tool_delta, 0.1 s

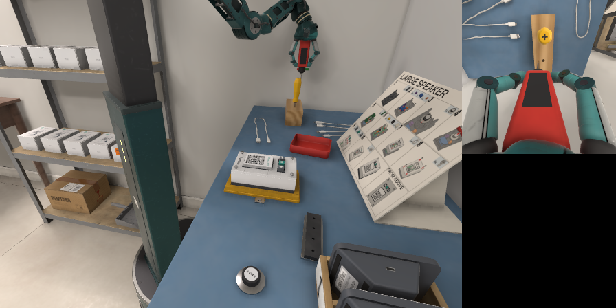R 312 142 1088, 2 100 1, -72 1 69, 38, tips 0 -31 151, 24 14 151, -19 11 151. Base. Camera 1239, 0 48 88, 100 0 0

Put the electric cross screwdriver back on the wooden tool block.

R490522520499501496485t500532485i462478473m536479471 B500500500
